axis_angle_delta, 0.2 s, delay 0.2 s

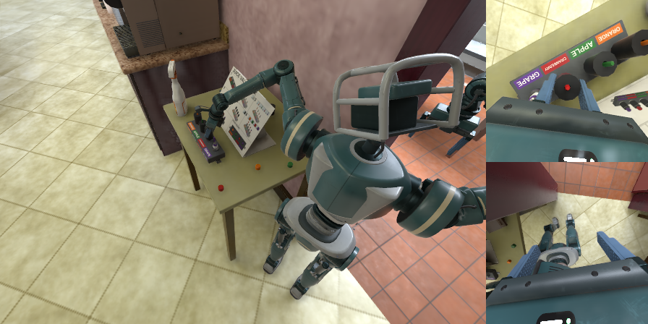R 279 -141 360, -1 0 -100, 0 -100 0, 110. L -17 670 94, -19 32 -93, 87 50 0, 42. Base. Camera -536 -18 907, 47 41 -78, 66 -75 1

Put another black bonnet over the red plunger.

right position: 0.0 0.1 0.0; rotation: -1.00 -0.06 -0.06 0.1
left position: 0.0 0.0 -0.6; rotation: -0.80 -0.61 -0.02 0.9; gripper: 5.2
base: 0.0 0.0 0.0
